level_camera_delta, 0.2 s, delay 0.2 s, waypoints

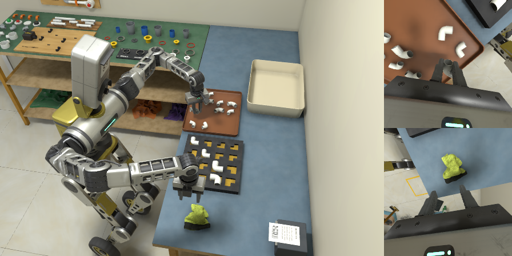R -27 1108 675, 0 100 0, 98 0 -19, 55. L 6 1213 1260, 1 100 0, -95 1 -32, 21. Base. Camera 1292, -1 73 68, 100 2 0

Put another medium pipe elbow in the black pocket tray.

R501501500500500500500 L507489391500515501479 B500500500
